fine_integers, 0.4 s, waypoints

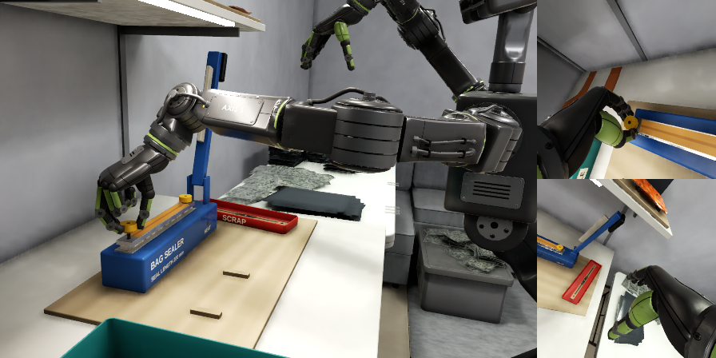R 423 69 405, 0 0 -100, 100 0 0, 96, tips 15 -12 123, 21 106 124, 4 106 125, -13 107 122, -28 104 102. L 565 575 126, 2 -2 -100, -59 -81 0, 19, tips 15 -24 124, 23 -59 125, 7 -57 125, -10 -42 56, -22 -42 51. Base. Camera 39 1050 385, 46 -85 -25, -87 -48 4
42307,6870,40512,22205,22195,-20,9600,1495,-1206,12306,2111,10566,12424,395,10633,12532,-1254,10669,12163,-2815,10436,10223,56476,57465,12637,29807,-9694,427,1899,1527,-2388,12447,2320,-5878,12545,655,-5697,12514,-1002,-4247,5593,-2184,-4184,5065,0,0,0

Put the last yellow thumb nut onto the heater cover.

42276,6890,40518,22203,22194,-22,9600,1492,-1200,12307,2112,10562,12425,393,10631,12533,-1256,10666,12164,-2816,10434,10224,56569,57393,12128,29795,-9703,567,433,1616,-4130,11963,2168,-4957,12232,530,-4796,12124,-1050,-4198,5650,-2144,-4186,5052,-8,-15,1
